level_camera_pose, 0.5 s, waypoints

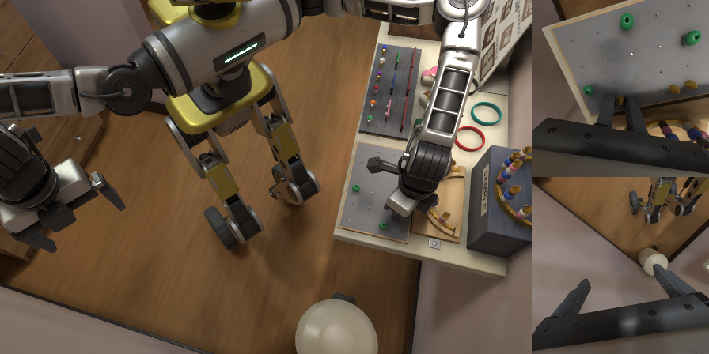R -340 541 222, 0 100 0, 82 0 57, 110. L 226 789 328, 0 100 0, 69 1 72, 20. Base. Camera 812, -8 88 47, 100 9 0
R415635305500600500582500557110 L557697332500600500569501572020 B500500500

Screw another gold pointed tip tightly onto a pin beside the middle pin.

L557696332501600500566500575008 B499500500
